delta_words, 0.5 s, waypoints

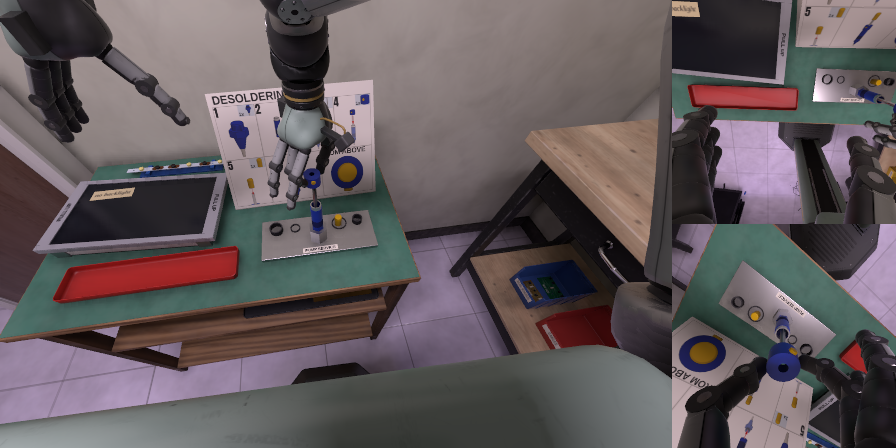R -47 345 369, 0 100 -1, -64 -1 -77, 28, tips 0 -25 145, 23 78 145, 0 21 146, -23 78 145. L -305 208 338, 0 100 0, 99 0 12, 126, tips 0 76 145, 23 -74 147, 0 -74 147, -23 -74 147. Camera 580, 0 81 59, 100 0 0

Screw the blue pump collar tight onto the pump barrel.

R right 2 down 21 near 1 tipaway 0 close 16t500508498i500501499m500488496r500500500 L right 0 tipaway 0
